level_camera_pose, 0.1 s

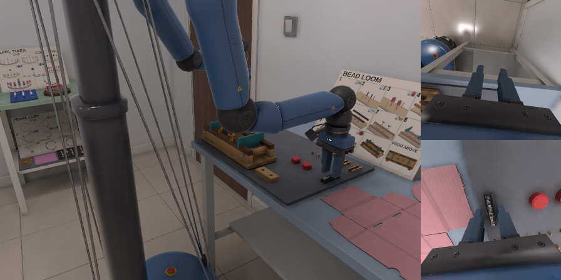R 354 471 854, 0 100 0, -51 0 86, 29. L 127 395 1468, 0 100 0, 89 0 45, 29. Base. Camera 515, -1 39 92, 100 2 0
R589618464500600500449500586029 L532599617500600500589500545029 B500500500

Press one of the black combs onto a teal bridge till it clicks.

R589621464500600500449500586029
